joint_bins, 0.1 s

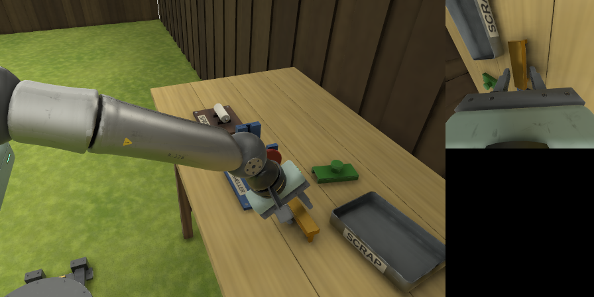R joints 50 68 48 72 -55 27 -85, 750 -276 32, 58 0 -82, -82 0 -58, 42. Torso joints 517. Base. Camera 453 -666 544, 26 76 -60, 95 -33 -1

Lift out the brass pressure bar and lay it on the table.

128 127 128 129 128 128 128 98 128 128 128 128
